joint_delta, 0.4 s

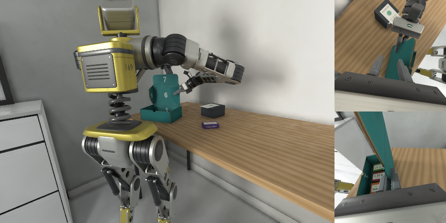R joints 58 49 -69 94 119 -46 -62, 487 -78 167, 13 86 -50, 99 -15 0, 7. L joints 94 5 -80 48 109 -89 -53, 543 -31 284, -13 -41 -90, -99 15 8, 40. Torso joints 424. Base. Camera -560 -407 326, 90 35 -25, 34 -94 -6

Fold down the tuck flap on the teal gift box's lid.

R500500500500501500500493 L496531511558513474515510 B500500500
